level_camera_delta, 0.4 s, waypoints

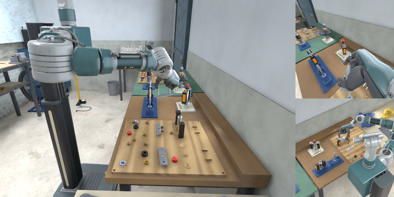R 69 244 747, -30 78 54, 87 0 49, 27, tips 15 19 123, 16 77 124, 7 44 63, -10 43 56, -22 42 51. Base. Camera 440, 0 38 92, 100 -1 0

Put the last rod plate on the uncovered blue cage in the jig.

R463493573500435500485t502521496i501481497r500500500l500500500 B500500500
